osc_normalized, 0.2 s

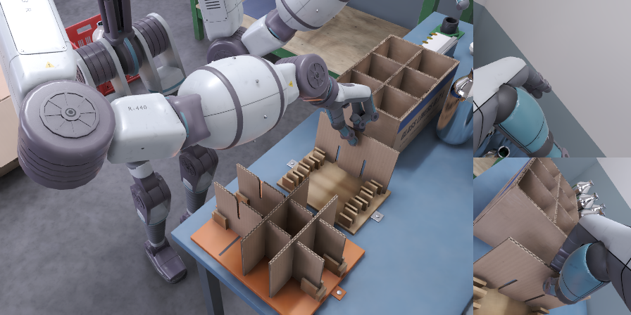R 543 213 868, 35 9 -93, 6 99 11, 0, tips 21 45 153, 25 66 155, 9 55 93. L 627 442 1160, 89 -21 -40, -26 -96 -9, 119, tips 21 14 152, 30 -130 154, 6 -130 154. Camera 930 -455 1603, -52 43 -74, 67 74 -5

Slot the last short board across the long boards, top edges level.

[0.000, 0.000, 0.029, 0.000, 0.000, 0.000, 1.00, 0.003, 0.043, -0.014, 0.005, -0.042, -0.013, 0.000, -0.003, -0.009, 0.000, 0.000, 0.000, 0.000, 0.000, 0.000, -1.00, 0.000, 0.000, 0.000, 0.000, 0.000, 0.000, 0.000, 0.000, 0.000]
